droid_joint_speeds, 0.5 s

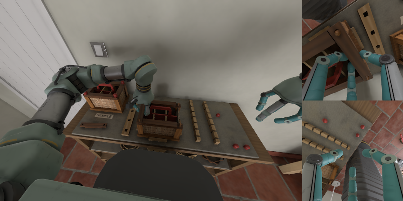R joints 127 71 -105 117 -116 127 0, 376 -377 264, 0 0 -100, -100 -2 0, 51, tips 0 -34 147, 29 17 147, -29 17 147. L joints 87 26 -79 114 -137 130 132, 429 92 151, 2 6 -100, -2 100 6, 25, tips 0 26 147, 14 -11 144, -12 -11 145. Torso joints 378. Base. Camera 106 9 564, 69 9 -72, 13 -99 0

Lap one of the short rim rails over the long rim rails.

[0.00, 0.00, 0.00, 0.00, 0.00, 0.00, 0.00, 0.64, 0.000, 0.000, 0.000, 0.000, 0.000, 0.000, 0.000, 0.000, 0.000, -0.01, 0.00, 0.00, -0.03, 0.01, -0.01, -0.02, 0.80, 0.000, 0.025, 0.008, 0.010, -0.011, 0.004, -0.012, -0.018, 0.006, 0.000, 0.000, 0.000, 0.000]
